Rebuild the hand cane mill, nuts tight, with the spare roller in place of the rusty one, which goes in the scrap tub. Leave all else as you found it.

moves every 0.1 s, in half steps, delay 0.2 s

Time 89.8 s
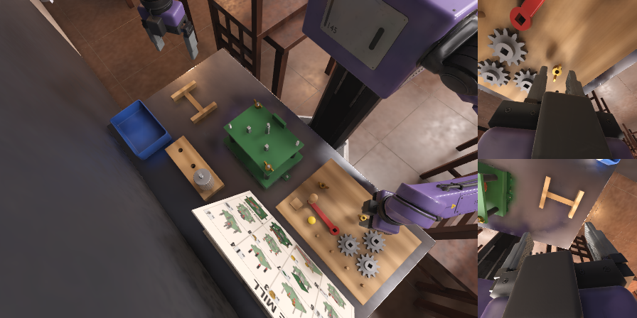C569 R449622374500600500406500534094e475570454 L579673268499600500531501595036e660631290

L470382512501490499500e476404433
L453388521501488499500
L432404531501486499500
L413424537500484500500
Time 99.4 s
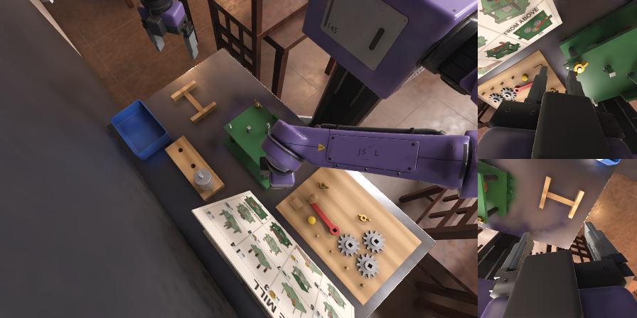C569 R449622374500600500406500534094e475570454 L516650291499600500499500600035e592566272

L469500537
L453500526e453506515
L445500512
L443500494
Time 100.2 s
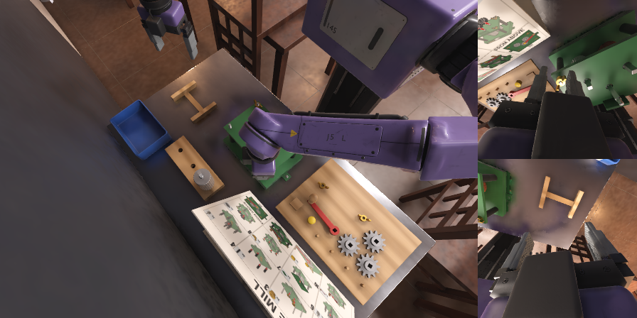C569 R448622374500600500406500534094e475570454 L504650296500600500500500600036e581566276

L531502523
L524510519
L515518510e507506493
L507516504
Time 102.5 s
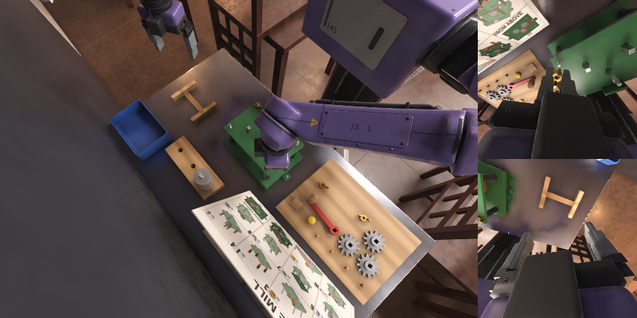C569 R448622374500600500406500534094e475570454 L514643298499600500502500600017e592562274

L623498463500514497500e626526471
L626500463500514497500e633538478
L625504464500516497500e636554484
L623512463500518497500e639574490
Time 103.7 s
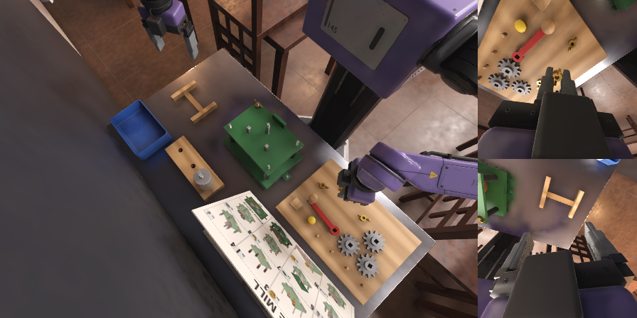C569 R449622374500600500406500534094e475570454 L561666283500600500529500596017e640590267

L500570500
L500552500e482506493
L501534501e487506496
Le493506499
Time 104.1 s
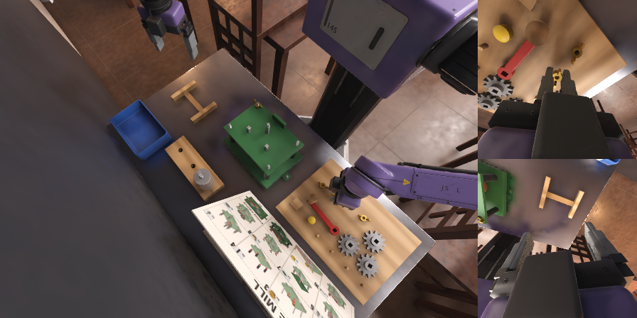C569 R449622374500600500406500534094e475570454 L561680283500600500534500594017e635590265

L500506500
hold
hold
L500500500500500500519
hold
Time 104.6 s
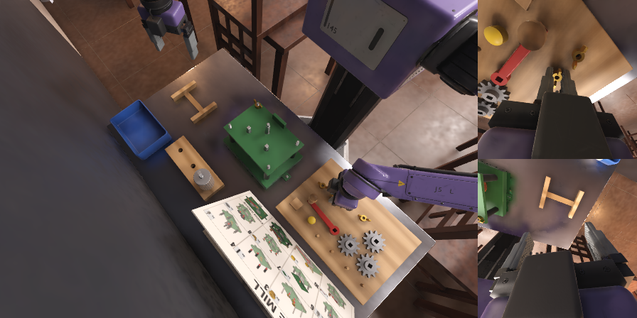C569 R449622374500600500406500534094e475570454 L561682283500600500534500594017e634590265

hold
hold
L500496500
L500484500
L500464500500498500500
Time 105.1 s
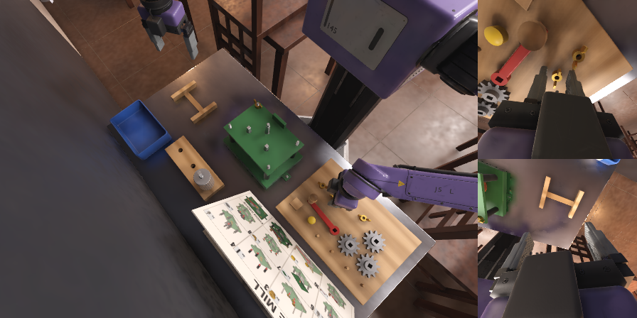C569 R449622374500600500406500534094e475570454 L561682283500600500534500594036e634590265

L500434500500496500500
L500406500500494500500
L499386504500492500500
L493376510501492499500e515484510
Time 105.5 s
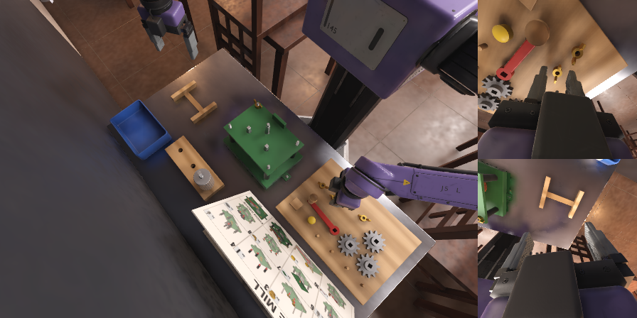C569 R449622374500600500406500534094e475570454 L561674283500600500533500595036e639590267

L481376521500492497500e490462501
L467382535500490497500e466434497
L450398555500490497500e435406497
L436418572501488499500e414390504
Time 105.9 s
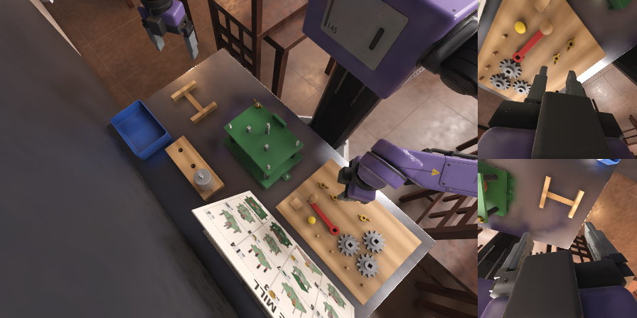C569 R449622374500600500406500534094e475570454 L559654285499600500528501596036e639585268

L424442586500486500500e391388512
L417464593500484500500e377398520
L413484600500486500500e367414527
L410494600503488500500e365432534
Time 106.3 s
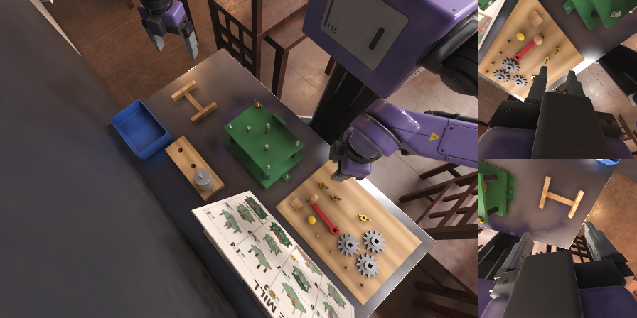C569 R449622374500600500406500534094e475570454 L548640297500600499521501598036e623567269

L410500603503490503500e367448541
L410502603503490503500e371460548
L410502603503490503500e375470556
L410502603501490501500e379478563
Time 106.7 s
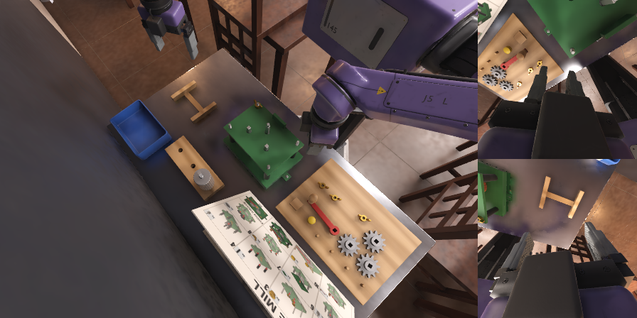C569 R448622374500600500406500534094e475570454 L533639313501600499513501599036e599556276

L410502603501490501500e385486568
L409502604501490501500e391494574
L410502603501490501500e396502577
L412502601503492503500e405508580
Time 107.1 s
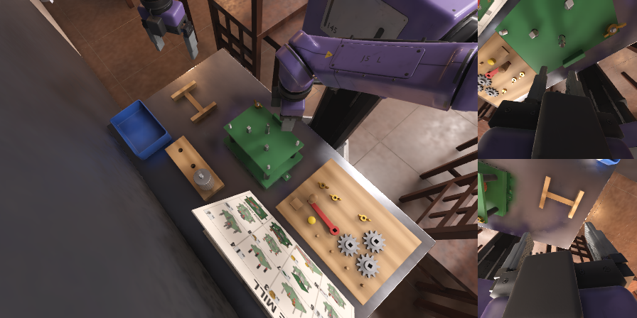C569 R449622374500600500406500534094e475570454 L518639331501600499507501600036e579552288

L417514593503492503500e413518577
L429528581503492503500e424526569
L451540556e443528548
L473542532e462524527
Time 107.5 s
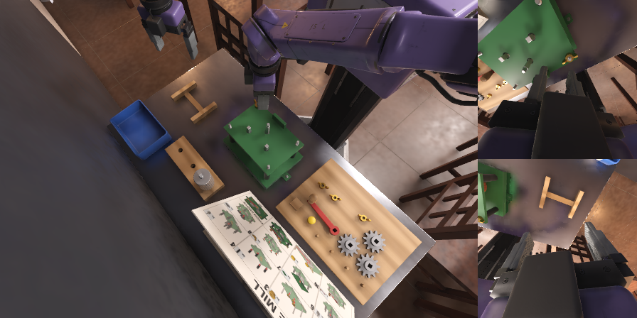C569 R449622374500600500406500534094e475570454 L504640347501600499502501600036e564555301

L490532513e482516510
Le491508503
hold
L501500501500500500500
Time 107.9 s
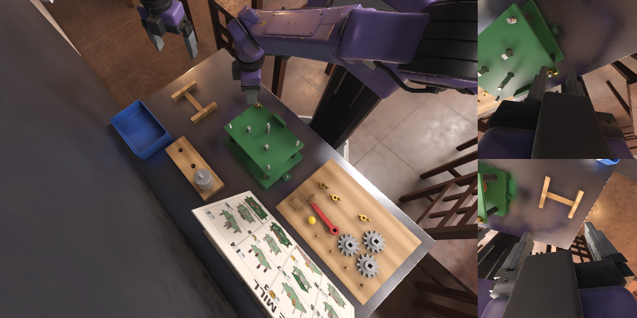C569 R448622374500600500406500534094e475570454 L499646352500600500500500600036e559558305

hold
L499500501
hold
hold
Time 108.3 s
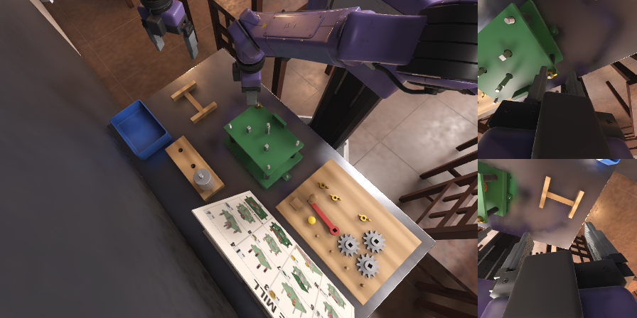C569 R449622374500600500406500534094e475570454 L499646353500600500500500600036e559558305

L501508499
L501518499
L499526499
L501526499
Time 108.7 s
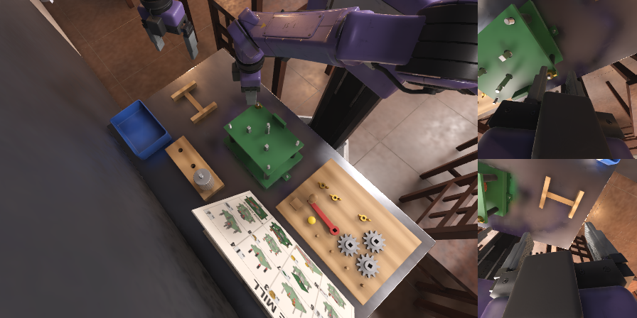C569 R449622374500600500406500534094e475570454 L499647353500600500500500600036e559558305

L514518492
L533508485
L548500489e527484476
L555498499e526482483
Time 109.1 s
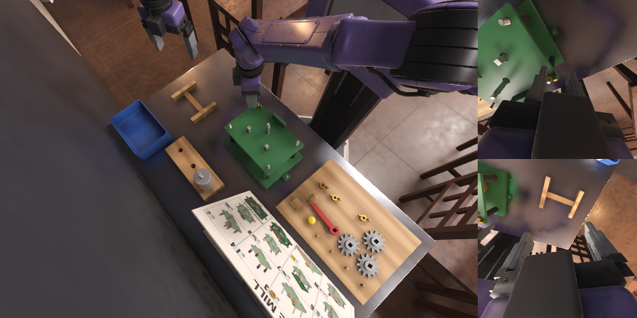C569 R448622374500600500406500534094e475570454 L500651352500600500500500600036e559558304

L551498517e518482496
L539498529e507484510
L518500538e494492520
L498500541e483500525
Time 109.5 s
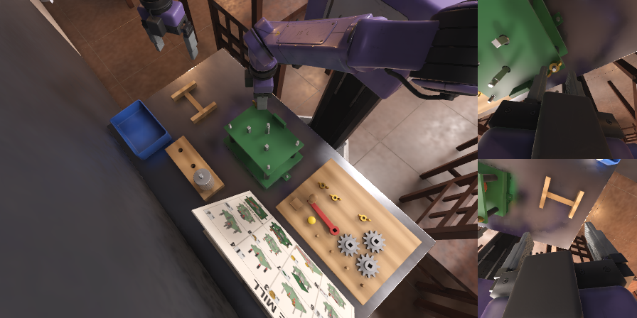C569 R449622374500600500406500534094e475570454 L508651352500600500500500600036e563555303

L476500538e476512527
L459500532e470518527
L446500517e472524520
L442498501e476524513
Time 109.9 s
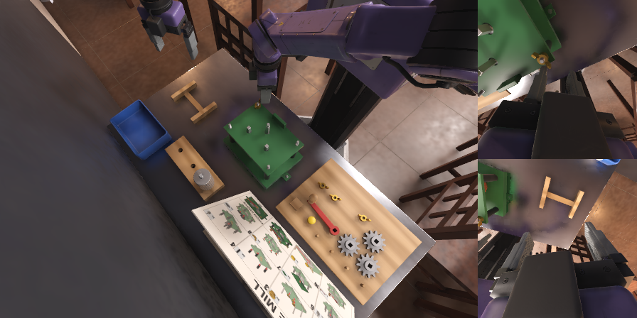C569 R449622374500600500406500534094e475570454 L508651358500600499500501600036e559556307

L446500483e483524503
L459500470e492518491
L479500462
L499498459
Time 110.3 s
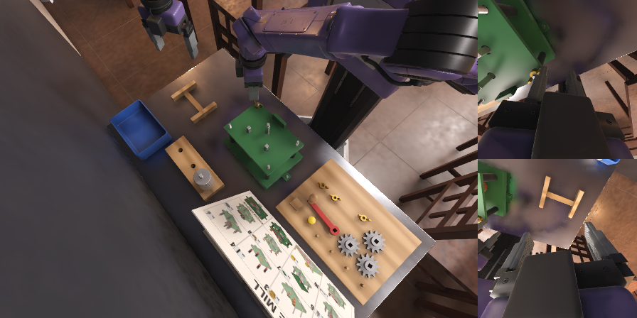C569 R448622375500600500406500534094e475570454 L499651358501600500500500600036e556560308

L523498463
L540500469
L552500482
L561500496e528478483
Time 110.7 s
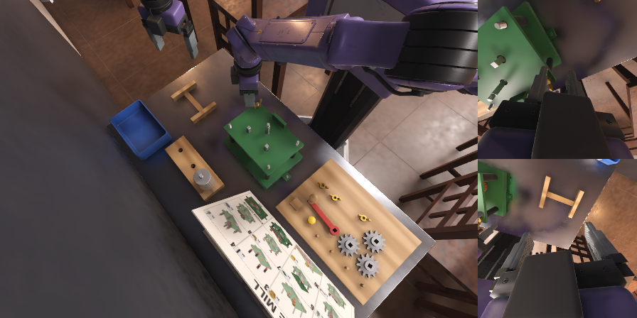C569 R448622374500600500406500534094e475570454 L499651352500600500500500600035e559559304

L558500513e521480493
L546498527e510484504
L522498537e496492518
L501500541e486498525
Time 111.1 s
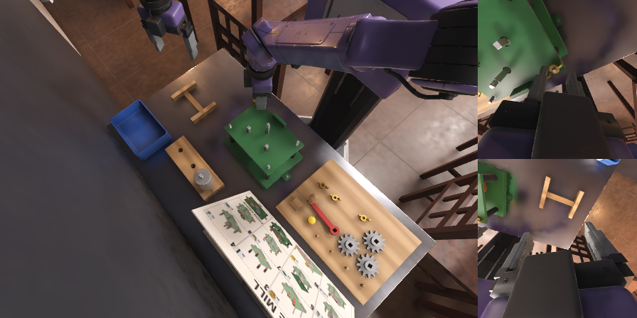C569 R449622374500600500406500534094e475570454 L508651352500600500500500600036e563555302

L480500539e477508528
L462500532e471516528
L449500519e472522522
L442500504e473526515
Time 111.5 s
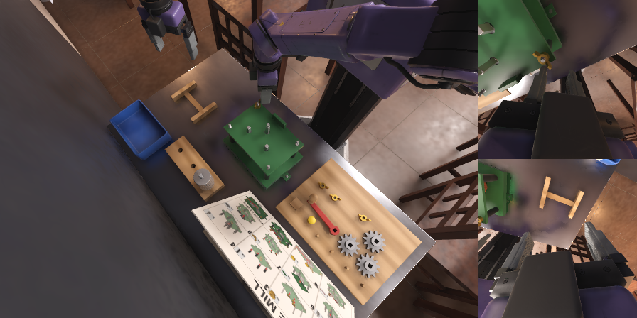C569 R449622374500600500406500534094e475570454 L508650358500600500500500600036e559556307

L442500487e482524504
L454500473e489520494
L476500464e500510483
L498498458e512500475
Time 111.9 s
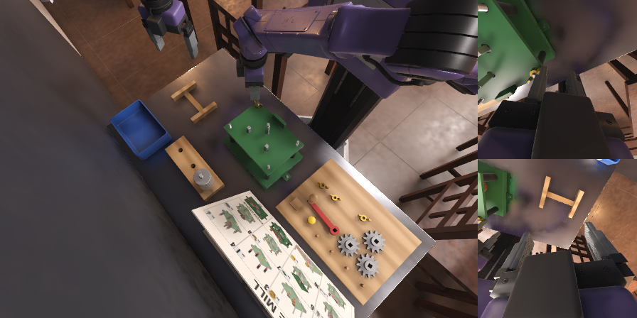C569 R448622374500600500406500534094e475570454 L499650359501600500500500600036e556560309

L520498461e521490470
L537498466e530482471
L551500481e531478475
L559500495e530476482
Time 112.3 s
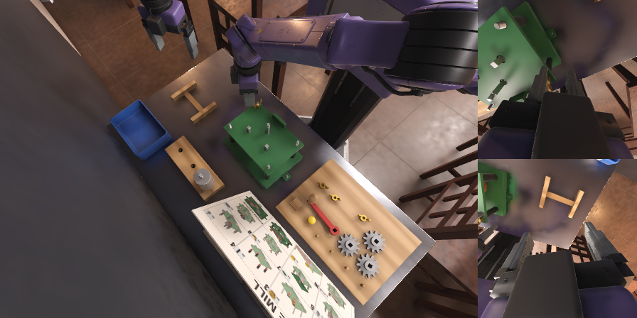C569 R449622375500600500406500534094e475570454 L499650353500600500500500600035e558559304

L559500512e523478495
L548498526e513480507
L527498536e500488517
L507500541e487496524
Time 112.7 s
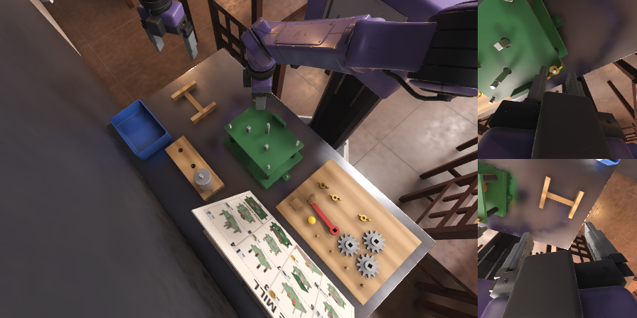C569 R449622374500600500406500534094e475570454 L508650352500600500500500600036e563555302

L483500539e479508527
L464500535e471516528
L452498519e472522522
L448498507e476522515
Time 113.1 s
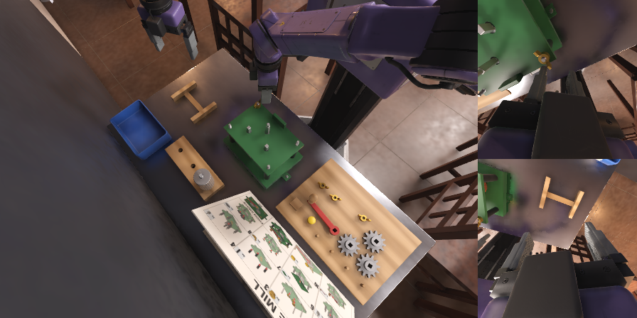C569 R449622374500600500406500534094e475570454 L508650358500600500500500600036e560556307

L459500498e484516507
Le491510503
L493500496
hold
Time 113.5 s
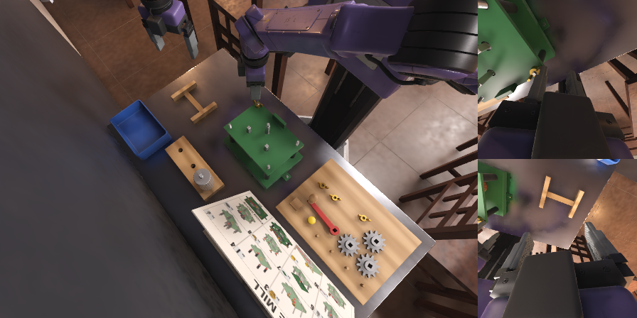C569 R448622374500600500406500534094e475570454 L501650359501600500500500600036e557559309

hold
hold
L486500489
L473500479
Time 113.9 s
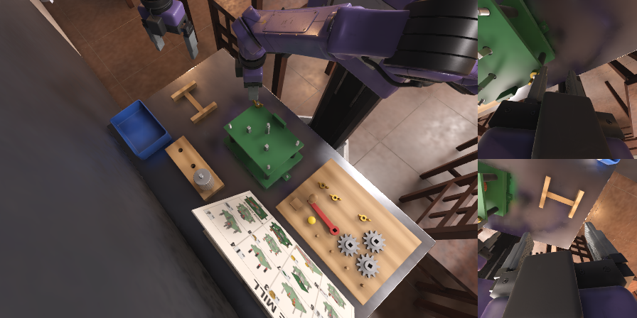C569 R449622374500600500406500534094e475570454 L500650359500600500500500600036e556559309

L476500467
L492500463
L513498462
L534498466
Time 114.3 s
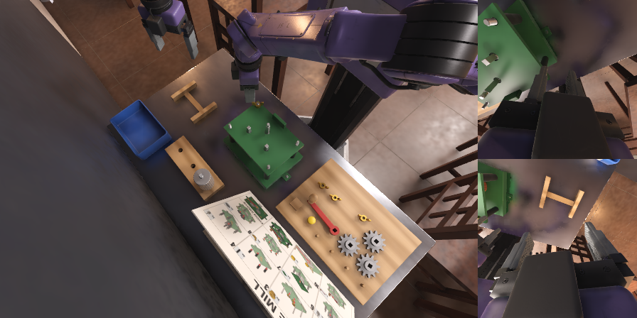C569 R449622374500600500406500534094e475570454 L497650356500600500500500600035e556560307

L550498476e530482471
L559500492e530480476
L559500509e523480489
L551498523e514480503
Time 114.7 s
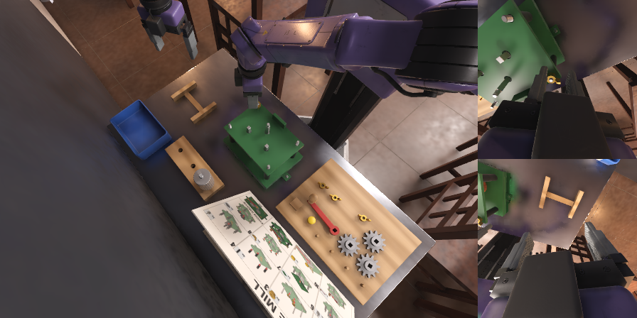C569 R448622374500600500406500534094e475570454 L502650351500600500500500600036e561557302

L531498534e501488516
L510500541e490494524
L486500539e480506528
L467500535e473514529
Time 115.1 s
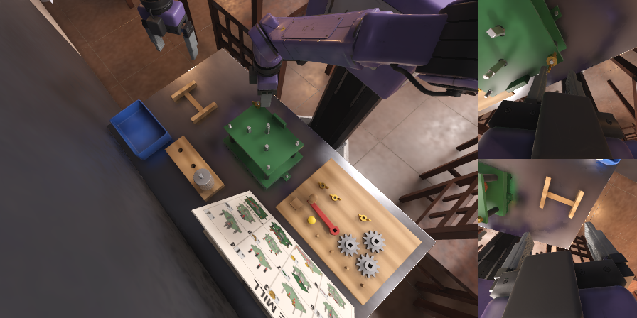C569 R449622374500600500406500534094e475570454 L510650354500600500500500600037e562555304

L453500524e470522524
L443500511e472524517
L442498492e477524508
L449500477e486520497
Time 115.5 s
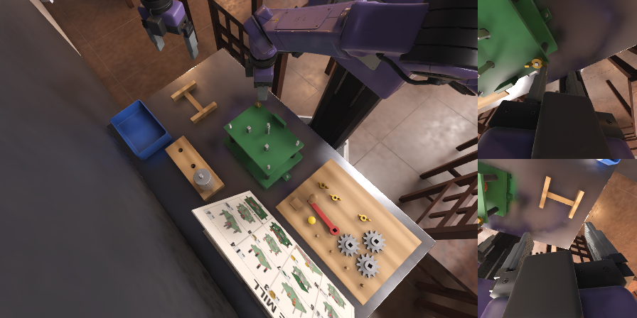C569 R449622374500600500406500534094e475570454 L505650359501600500500500600036e558557308

L469500466e497514486
L490500459
L513498459
L530498465
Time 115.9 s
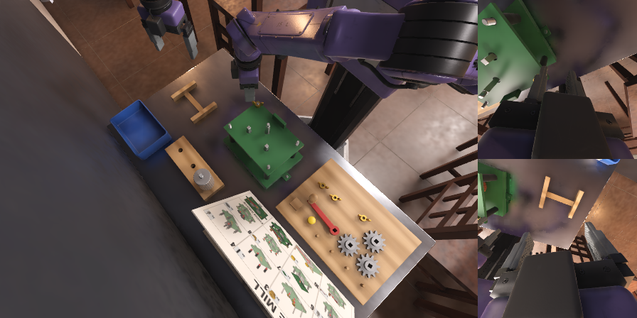C569 R448622374500600500406500534094e475570454 L497650356501600500500500600035e556560307

L547500476
L557500489
L557500506
L547498519e514484500
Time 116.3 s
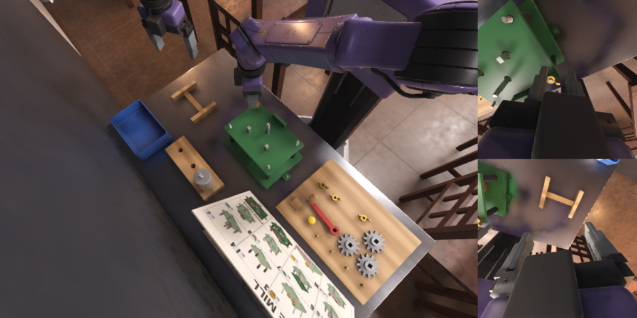C569 R448622374500600500406500534094e475570454 L502650351500600500500500600036e561557303

L521498513e503496500
L496500499e497504497
L476502484e493512496
L470504479e492514494
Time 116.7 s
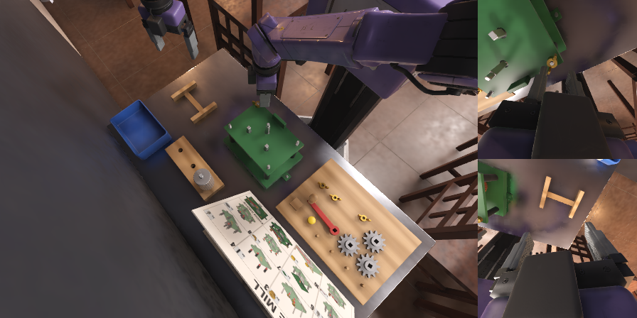C569 R449621374500600500406500534094e475570454 L509649353500600500500500600036e563555302

L476512481e490516496
L486518489e489514497
L493516496e493510499
L496508499
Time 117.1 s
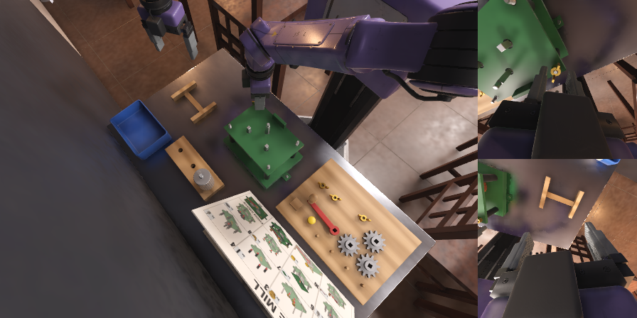C569 R449622374500600500406500534094e475570454 L504651350500600500500500600036e561558302

hold
hold
hold
L500500500500500500464
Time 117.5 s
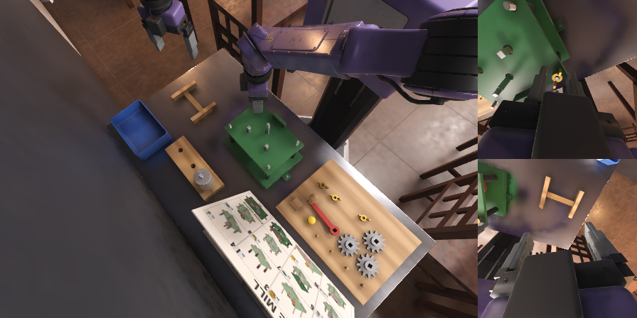C569 R449622374500600500406500534094e475570454 L503652349500600500500500600036e560559302

hold
L500500500
hold
hold
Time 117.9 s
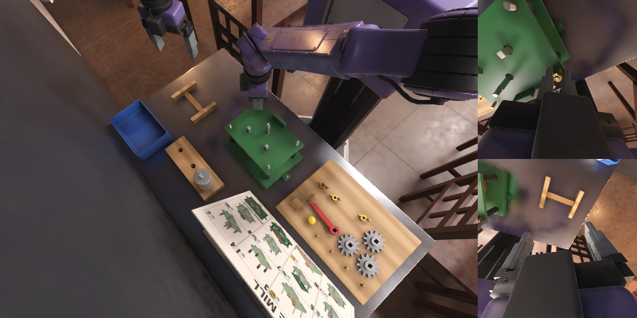C569 R449622374500600500406500534094e475570454 L503652349500600500500500600017e560559302

hold
L500496500
L500482500
L500464500
L501444499
L506432494
L523438478500502500500e541474476
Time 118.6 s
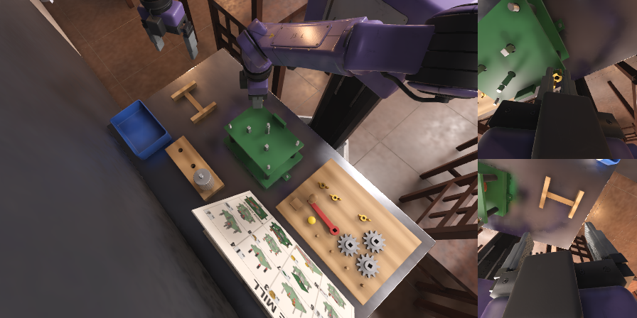C569 R448622374500600500406500534094e475570454 L503647349500600500500500600017e562556302

L540450455500504500500e556478457
L563470427500508500500e574484436
L579486409500508500500e590492426
L590496397499510499500e602500422
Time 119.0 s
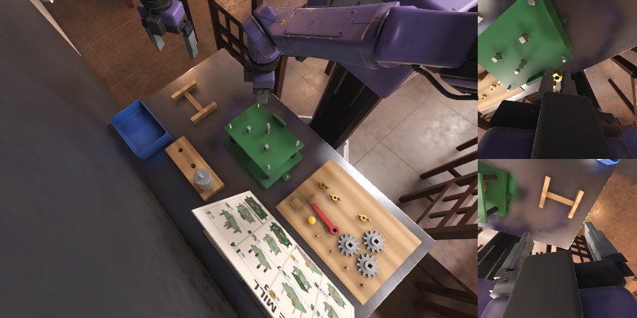C569 R448622374500600500406500534094e475570454 L509638343499600500502500600017e571552295

L594500396499510499500e610508423
L594500396499510499500e617516427
L593502398499510499500e622526433
L593502395499510499500e628536442
